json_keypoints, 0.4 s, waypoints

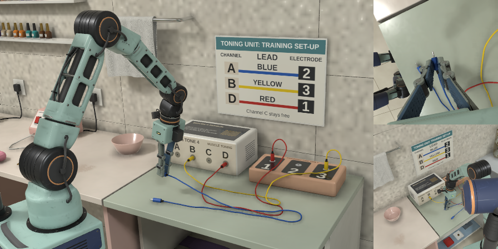R 475 121 91, -5 22 -97, 99 15 -1, 11. Camera -418 -1038 728, 62 72 -31, 74 -67 -6
{"arm": {"points": [480.7, 94.5, 208.0, 459.4, 119.0, 91.4, 490.5, 123.7, 90.9]}}

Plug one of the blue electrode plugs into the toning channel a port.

{"arm": {"points": [524.3, 153.3, 224.8, 521.8, 177.6, 106.9, 540.9, 170.9, 106.9]}}
